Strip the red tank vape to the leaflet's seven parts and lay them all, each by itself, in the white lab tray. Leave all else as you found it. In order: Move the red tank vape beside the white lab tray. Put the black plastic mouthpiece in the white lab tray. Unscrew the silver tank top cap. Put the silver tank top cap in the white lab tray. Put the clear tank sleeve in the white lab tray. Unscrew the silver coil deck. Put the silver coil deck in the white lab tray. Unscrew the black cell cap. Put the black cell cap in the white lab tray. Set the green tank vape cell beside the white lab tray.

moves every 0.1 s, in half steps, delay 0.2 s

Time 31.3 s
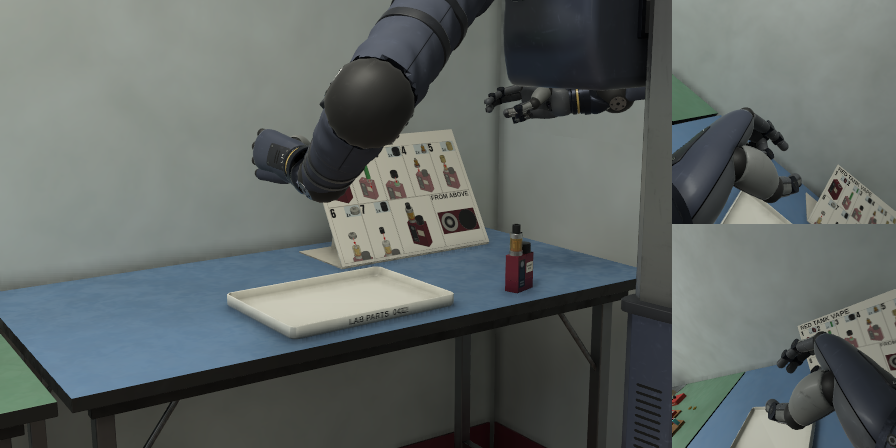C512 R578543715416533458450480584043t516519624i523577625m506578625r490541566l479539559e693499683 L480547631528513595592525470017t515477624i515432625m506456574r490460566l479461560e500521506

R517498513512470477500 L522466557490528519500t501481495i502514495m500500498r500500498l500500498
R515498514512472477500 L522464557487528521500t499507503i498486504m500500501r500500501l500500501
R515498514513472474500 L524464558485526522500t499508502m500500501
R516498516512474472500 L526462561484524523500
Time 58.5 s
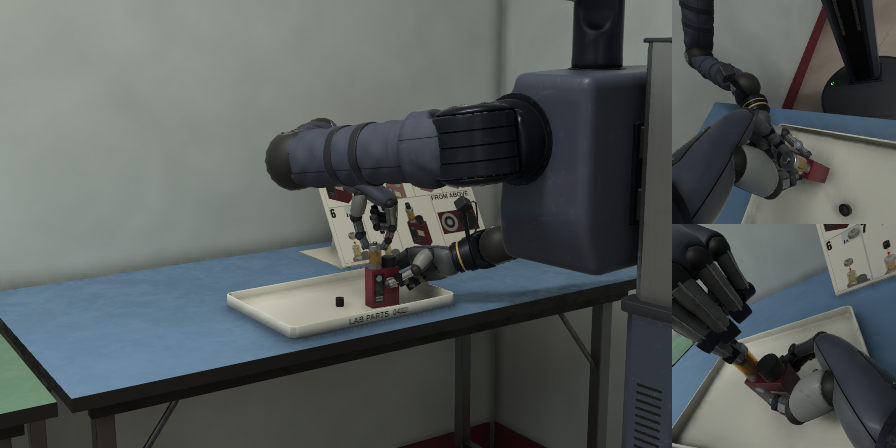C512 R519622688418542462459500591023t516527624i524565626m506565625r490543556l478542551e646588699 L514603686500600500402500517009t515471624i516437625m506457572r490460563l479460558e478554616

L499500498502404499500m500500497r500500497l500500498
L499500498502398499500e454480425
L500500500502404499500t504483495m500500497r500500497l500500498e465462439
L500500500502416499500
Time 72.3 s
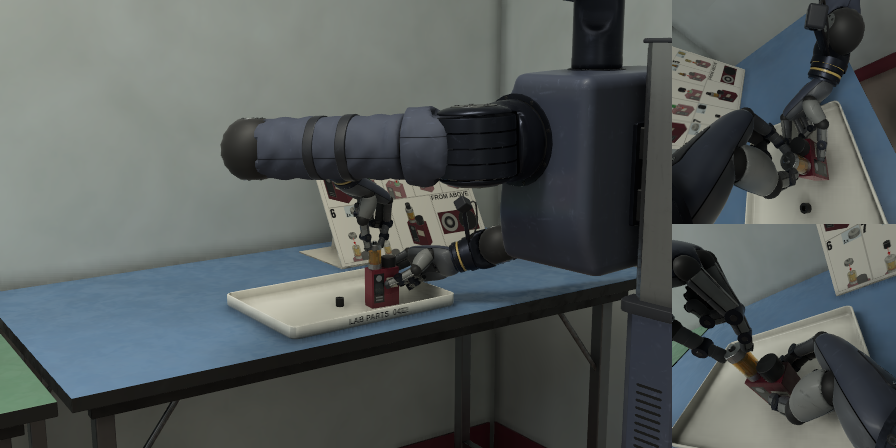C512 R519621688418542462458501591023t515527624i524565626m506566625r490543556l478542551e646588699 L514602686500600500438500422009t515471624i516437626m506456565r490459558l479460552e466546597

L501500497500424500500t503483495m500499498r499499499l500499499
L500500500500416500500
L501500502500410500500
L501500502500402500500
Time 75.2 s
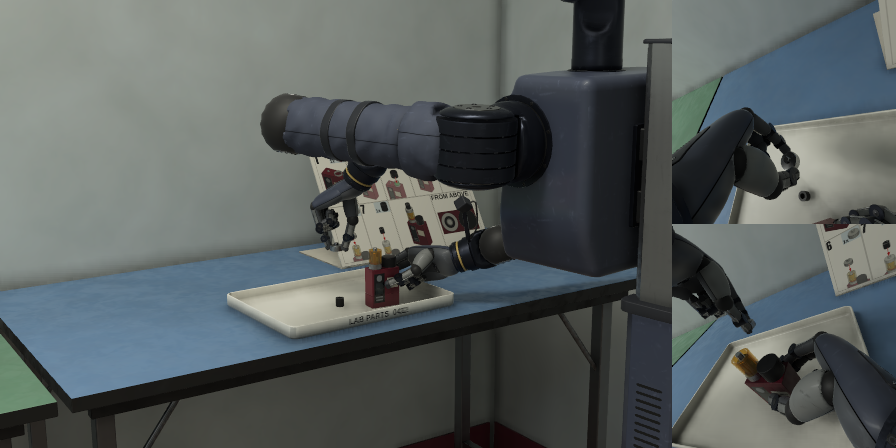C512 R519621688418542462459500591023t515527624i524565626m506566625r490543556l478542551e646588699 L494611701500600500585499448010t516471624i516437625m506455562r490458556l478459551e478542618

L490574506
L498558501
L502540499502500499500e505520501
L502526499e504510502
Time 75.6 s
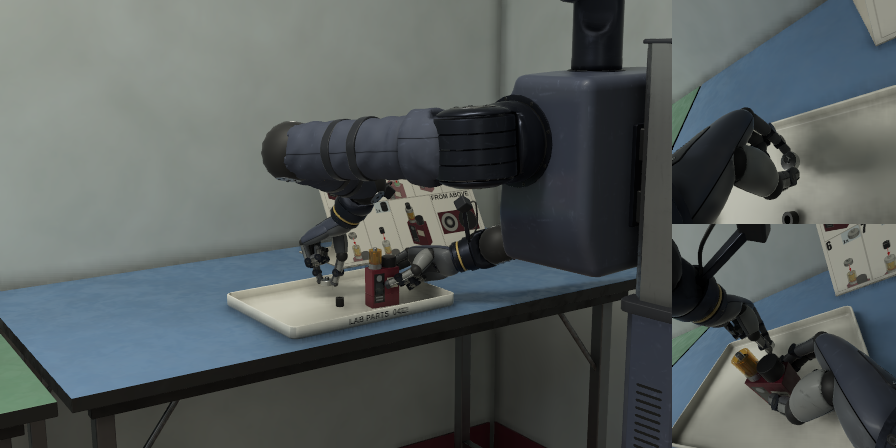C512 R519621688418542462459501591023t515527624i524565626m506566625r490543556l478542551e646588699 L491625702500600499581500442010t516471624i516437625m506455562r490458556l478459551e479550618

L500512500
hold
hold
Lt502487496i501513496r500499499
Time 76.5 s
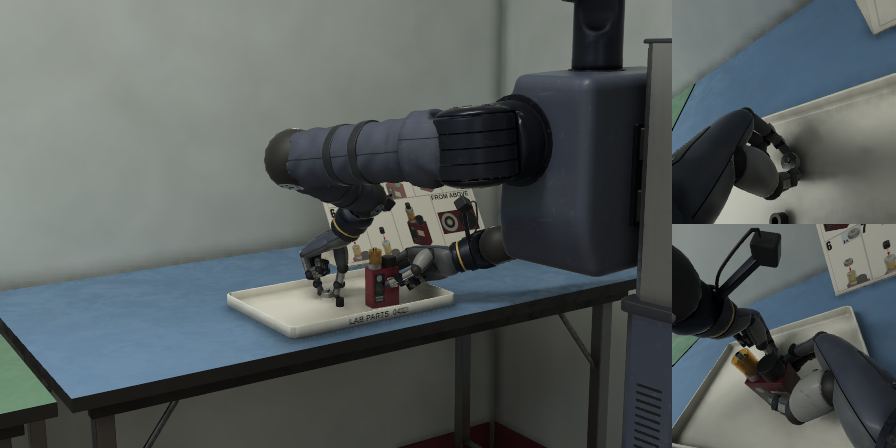C512 R519621688418542462459500591023t515527624i524565626m506566625r490543556l478542551e646588699 L491630702500600500581500442012t516473624i516437625m506455562r490458556l478459551e480553618

L498448501503502498500t499506500i499492500m500501505r500501502l500500503
L499428498504502495500t500504500m500501506r500501506l500501503
L501416497508502493500t499503500i499496500m500499507r500501505l501502506e480454482
L507416492509502492500m500500506l500501504e479450475
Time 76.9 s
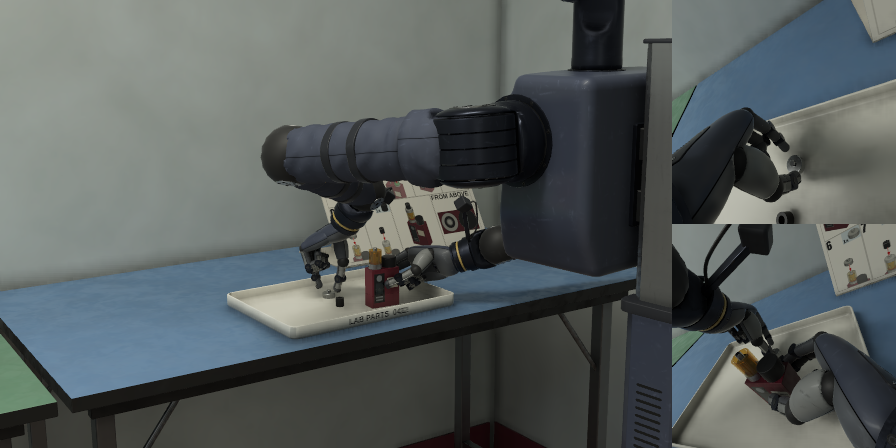C512 R519621688418542462459501591023t515527624i524565626m506566625r490543556l478542551e646588699 L491622702501600502581500441020t516478624i516430625m506456565r490459557l478459552e477549616

L521422476514504487500m500500505r500500502l500500503e468466456
L535434461521508481500m500500502r500500502l500500502e459482438
L543454450525510479500m500500502r500500502e458498427
L546466448526510478500r500500502e462506427
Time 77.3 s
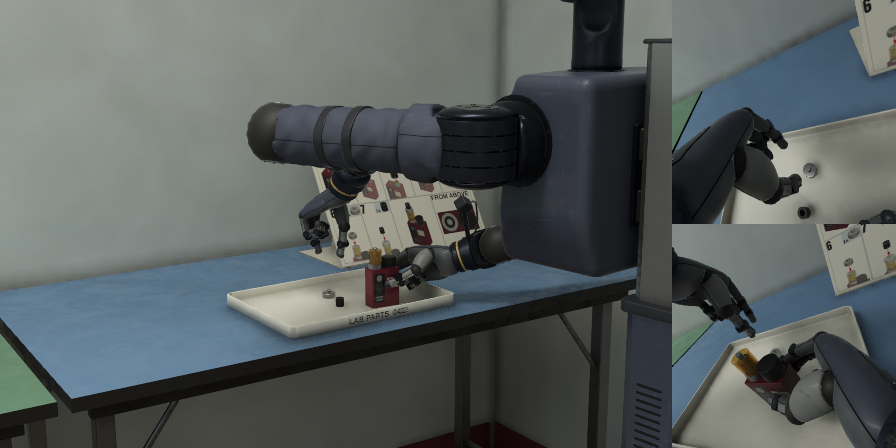C512 R519621688418542462459501591023t515527624i524565626m506566625r490543556l478542551e646588699 L494605699509599510579499439023t515480624i515427625m506456572r490460562l478460557e470541607

L546480448525508476500r500500502l501500501e467514427
L545488451527508475500r500500502
L544502456525510476500l501500501
L540516465525510476500
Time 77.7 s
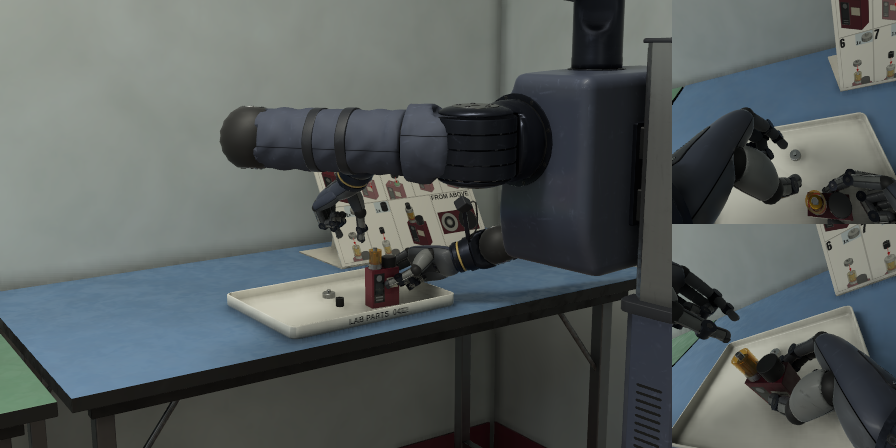C512 R519621688418542462459500591023t515527624i524565626m506566625r490543556l478542551e646588699 L503599690524594526575499434023t515480624i515427625m506456573r490460564l478461558e465542595

L528532484521508481500
L516542500515506486500
L508536509511504491500m500500501
L504526507508502493500e503522494
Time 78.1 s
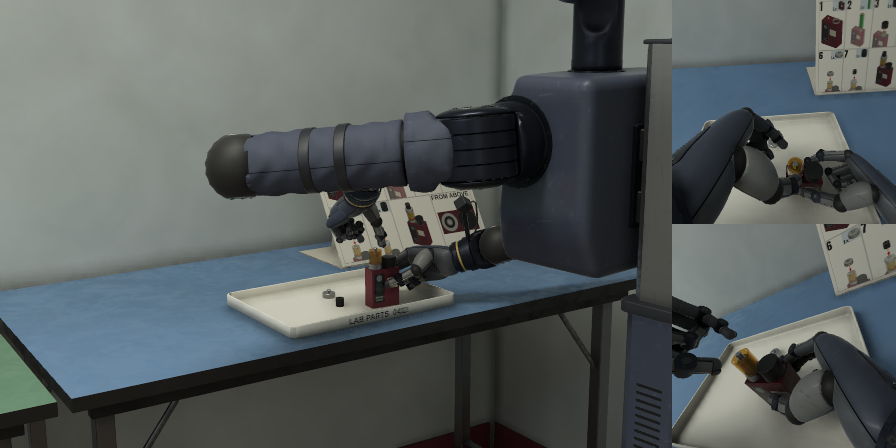C512 R519621688418542462459500591023t515527624i524565626m506566625r490543556l478542551e646588699 L512602684541582541570500429023t515480624i515427625m506456574r490460566l479461559e461554583

Le502510496
Rt505531488m500487494 L500504500
L500502500
hold
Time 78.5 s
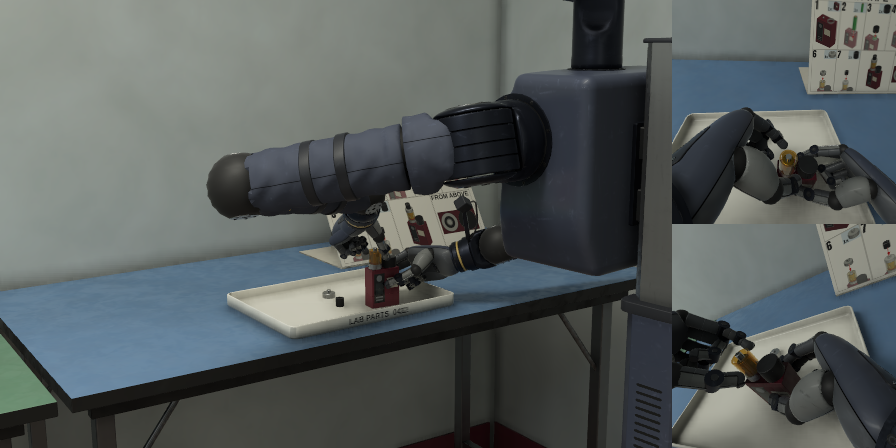C512 R519621688418542462459501591023t515527624i524565626m506566625r490543556l478542551e646588699 L513607685545578544569500428023t515480624i515427625m506456574r490460566l479461559e462558582

hold
hold
hold
L502498499
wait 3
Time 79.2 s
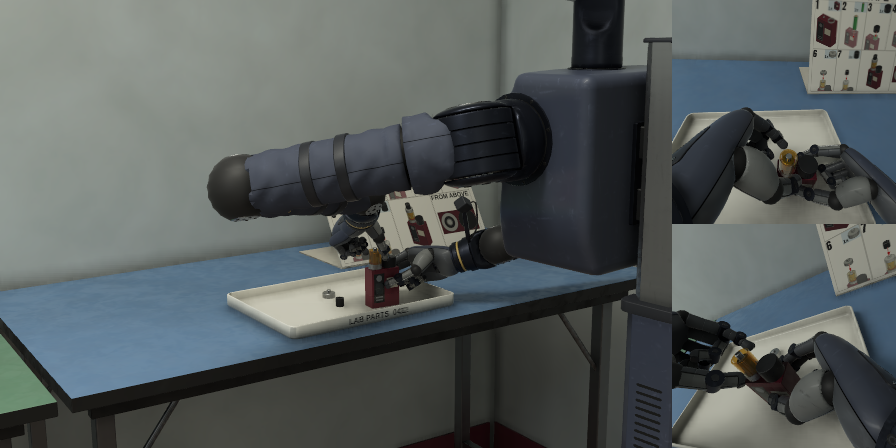C512 R519622688418542462459500591023t516527624i524565626m507566625r490543556l478542551e646588699 L514607685545578544569500428023t515480624i515427625m506456574r490460566l479461559e462558582

hold
Le505528493
Le508546486
Le510550485
Le512548489
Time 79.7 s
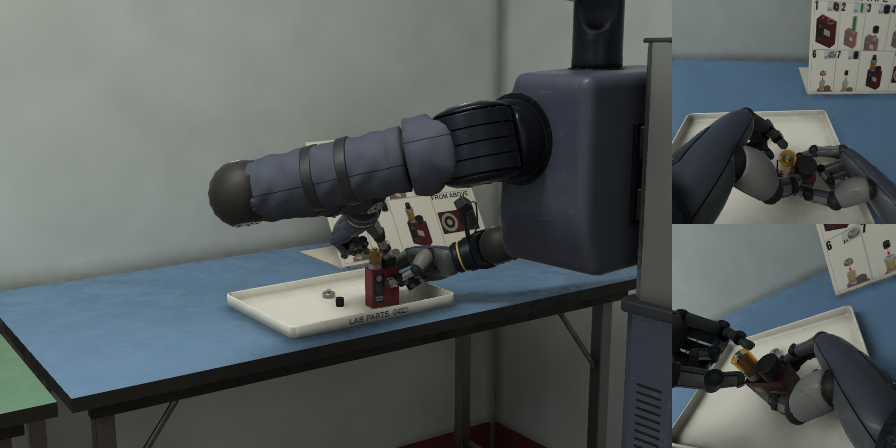C512 R519622688418542462459500591023t516527624i524565626m507566625r490543556l478542551e646588699 L514607685545578543569500428023t515480624i515427625m506456574r490460566l479461559e463563580

Le513544490
hold
hold
hold
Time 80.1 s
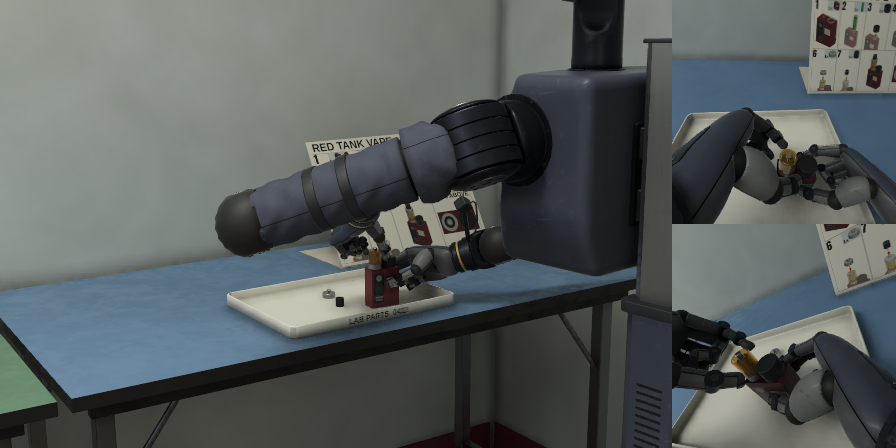C512 R519622688418542462459500591023t516527624i524565626m507566625r490543556l478542551e646588699 L514607685545578543569500428023t515480624i515427625m506456574r490460566l479461559e465570578

Lt500495500i499505500
hold
L497500499t500495500i500505500
Lt500496500i500506500
L500500500t500496500i500506500
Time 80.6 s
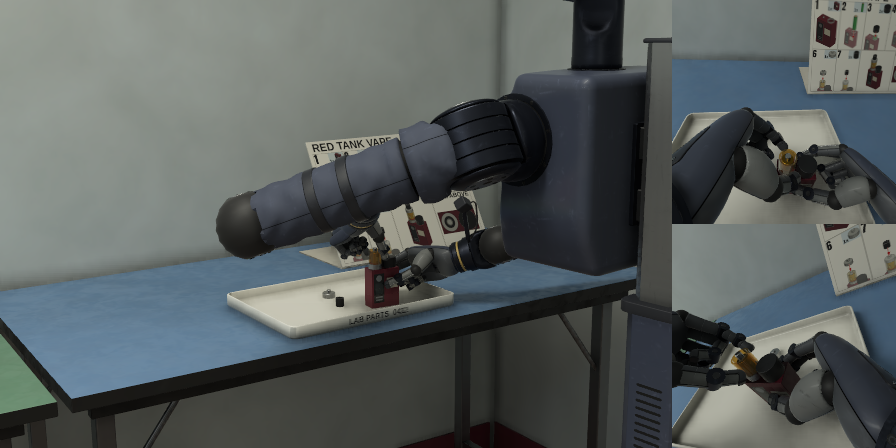C512 R519622688418542462459500591023t516527624i524565626m507566625r490543556l478542551e646588699 L513607685545578543569500428016t515475624i515431625m506456574r490460566l479461559e465570578

Lt500496500i500506500
Lt500496500
Lt500498499i501504499
Lt500493498i501508497m500500498r500500498l500500499
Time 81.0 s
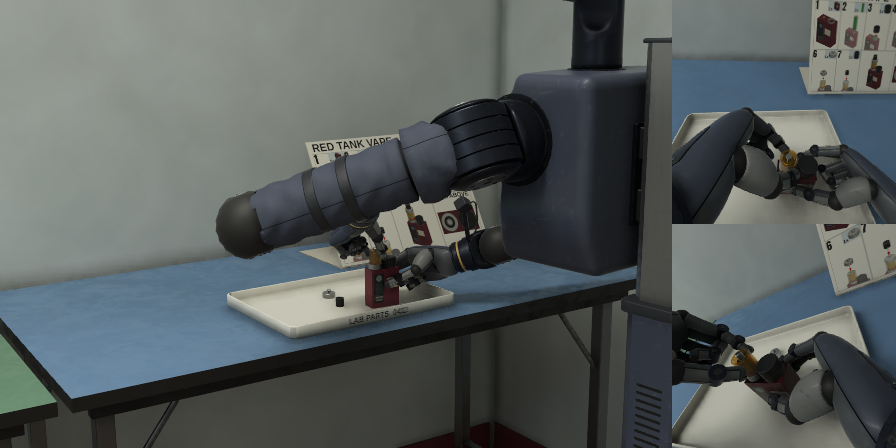C512 R519622688418542462459500591023t516527624i524565626m507566625r490543556l478542551e646588699 L513607685545578544569500428011t515472625i515436626m506456574r490460566l479461559e465570578

Lt501489497i502512496m500500497r500500497l500500497
L500490500
L500474500t502488497m500500497r500500497
L499454498m500500497r500500497l501499498
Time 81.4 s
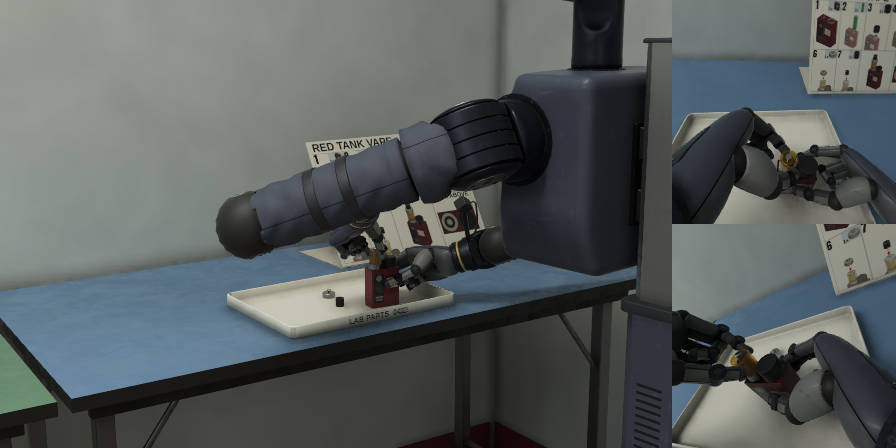C512 R519622688418542462459500591023t516527624i524565626m507566625r490543556l478542551e646588699 L513607685545578543569500428010t515472624i515437625m506456572r490460564l479461558e465570578

L498444497500502500500m500500497l501499498
L489452488500514500500t501489497m500500497r500500497l501499498
L477472476500526500500m500500497l500500498
L469488470500532500500m500500497r500499497l500500498
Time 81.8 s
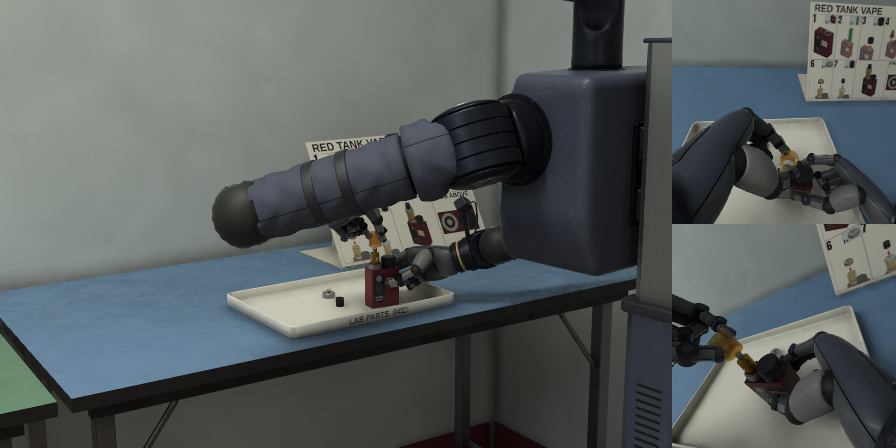C512 R519622688418542462459500591023t516527624i524565626m507566625r490543556l478542551e646588699 L513597685546578543568500427010t516471624i515437625m507456569r490460561l479460555e464567578

L467498466500536500500
L467502466500536500500m500500497r500499498l500499498
L468504468500536500500
L472514475500536500500
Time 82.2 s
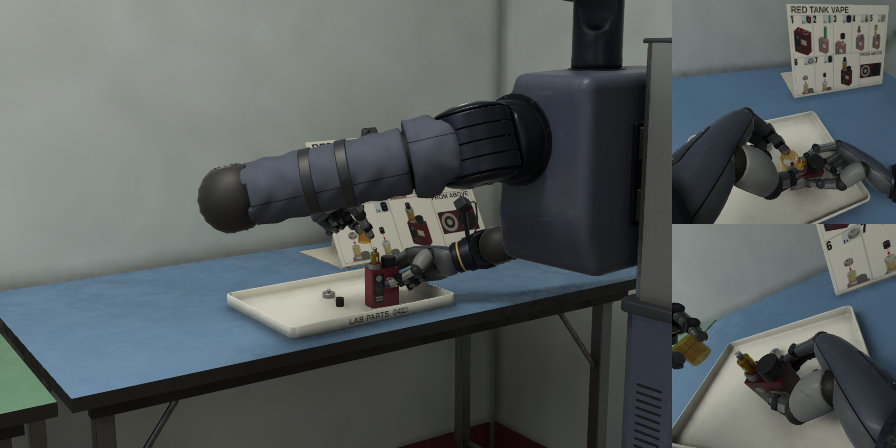C512 R519622688418542462459500591023t516527624i524565626m507566625r490543556l478542551e646588699 L506596677555578529546500411010t516471624i515437625m507456565r490459558l479459552e460557566

L476526479500536500500m500499498r500499499l500499499
L485542486500536500500
L491556492502538499500e505526516
L495564496500538500500r499499499e508538525
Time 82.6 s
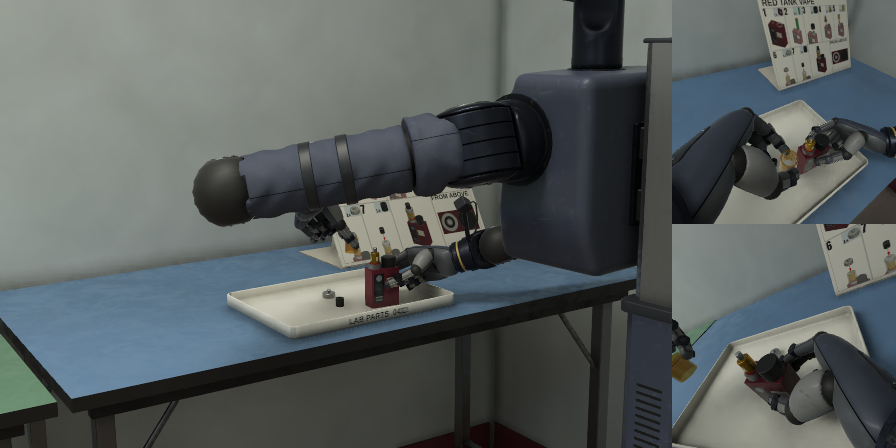C512 R519622688418542462459500591023t516527624i524565626m507566625r490543556l478542551e646588699 L501601672561578514522500402010t516471624i515437625m507455563r490458556l478458551e460557563

L494566497500534500500e512546528
L496572498500528500500e513546527
L498574497500520500500e514542524
L501566497e512534516
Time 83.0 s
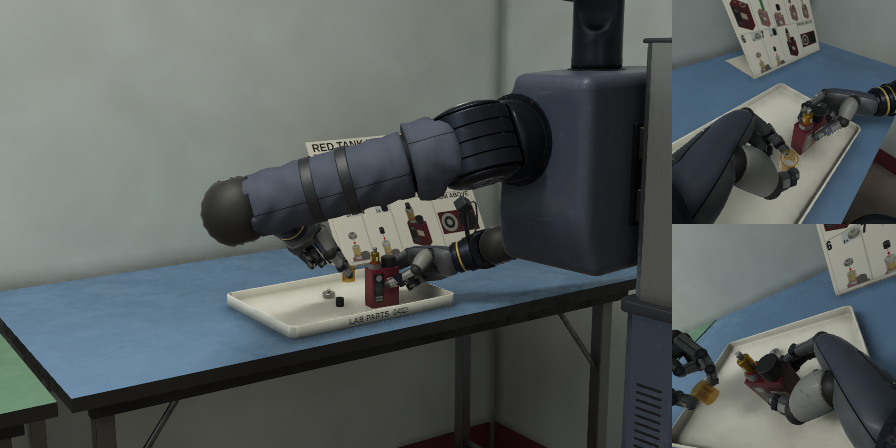C512 R519622688418542462459500591023t516527624i524565626m507565625r490543556l478542551e646588699 L500613671563578500500500400010t516471624i515437625m507455562r490457556l478458551e461563567

L500552500
L500536500501500502500
L500522500
L500510500
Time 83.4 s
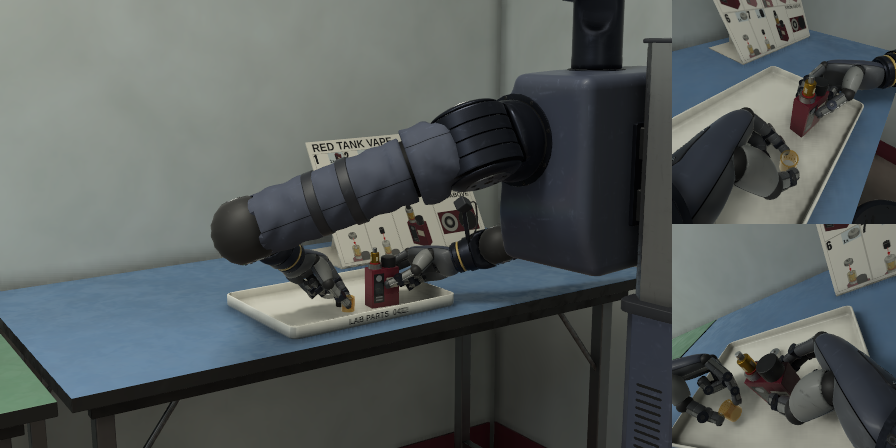C512 R519622688418542462459500591023t516527624i524565626m507566625r490543556l478542551e646588699 L500627670563578496493500400010t516471624i515437625m507455562r490457556l478458551e464572571

hold
L500500500
hold
Lt500492498i501508498
Lt500497499i500503499
Lt500501500i500499500
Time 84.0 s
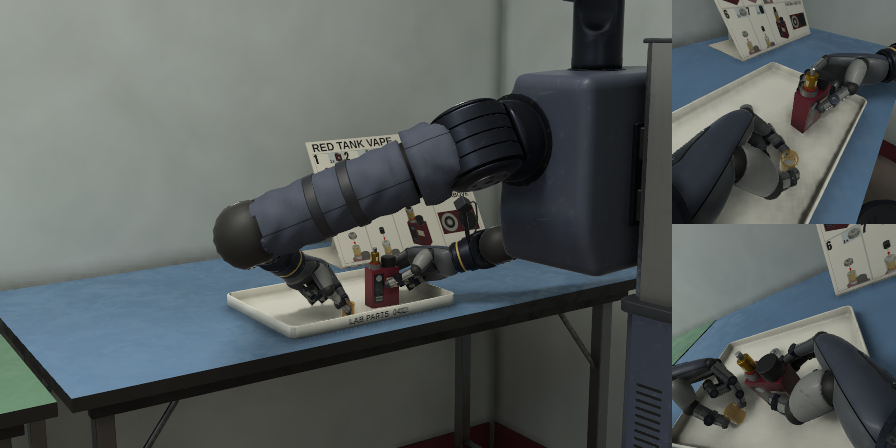C512 R519622688418542462459500591023t516527624i524565626m507566625r490543556l478542551e646588699 L500628670562578496493500400011t516472624i515437625m507455562r490457556l478458551e465572571

Lt500502500i500498500
L500498500t500503500i500497500
L500488500499500498500t500504500i500496500
L500474500500500496500t500505500i500493500m500501505r500500503l501502503
L500452500500500493500m500502507r500501503l500501503
L500434500500500488500t499502500m500501508r500502507l501502505
L498430508499498482500m500501507r500501503l500501503
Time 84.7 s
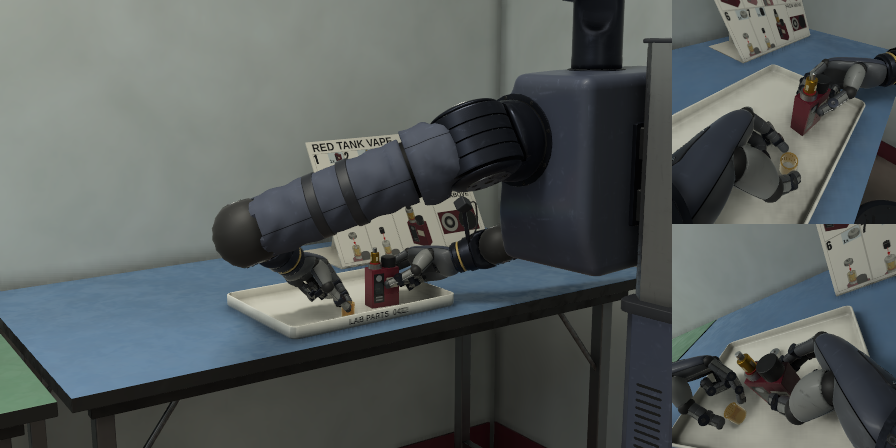C512 R519622688418542462459500591023t516527624i524565626m507566625r490543556l478542551e646588699 L500624670564577496493500400019t516477624i515430625m507455565r490458557l478459552e464571571

L498438517498496473500r500500502l501502504e500496512
L501458525499496466500m499500503r500500502e506508522
L501478530499496463500l501501503
L501490530499496463500r500500502
